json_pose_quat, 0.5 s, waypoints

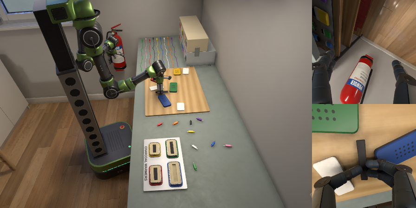R 450 -239 883, -5 -13 -99, -35 -93 14, 7, tips 0 -12 129, 12 12 130, -12 12 131. L 282 427 865, 33 34 -88, -94 6 -33, 126, tips 0 75 145, 12 -74 147, -12 -74 147. Base. Camera 21 -1331 1813, 25 70 -67, 92 -38 -6
{"right": {"position": [0.450, -0.239, 0.883], "rotation": [0.070, 0.981, -0.179, -0.013], "gripper": 0.007, "thumb": [0.000, -0.012, 0.129], "index": [0.012, 0.012, 0.130], "middle": [-0.012, 0.012, 0.131]}, "left": {"position": [0.282, 0.427, 0.865], "rotation": [0.247, -0.685, 0.685, 0.004], "gripper": 0.126, "thumb": [0.000, 0.075, 0.145], "index": [0.012, -0.074, 0.147], "middle": [-0.012, -0.074, 0.147]}, "base": [0.000, 0.000, 0.000]}

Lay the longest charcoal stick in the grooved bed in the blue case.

{"right": {"position": [0.425, -0.324, 0.934], "rotation": [0.051, 0.947, -0.318, -0.018], "gripper": 0.000, "thumb": [0.000, -0.006, 0.126], "index": [0.012, 0.008, 0.128], "middle": [-0.012, 0.006, 0.128]}, "left": {"position": [0.282, 0.428, 0.865]}}
